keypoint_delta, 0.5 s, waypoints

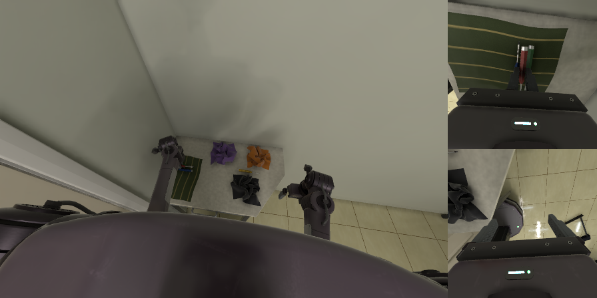R 319 693 176, 0 100 0, 99 0 -15, 110. L -249 759 379, 0 100 0, 13 0 99, 13. Base. Head 9 57. Camera 1597, 0 84 54, 100 0 0

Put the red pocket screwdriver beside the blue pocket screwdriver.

R500500500500500500500500500 L500510501502500514498500484 B500500500
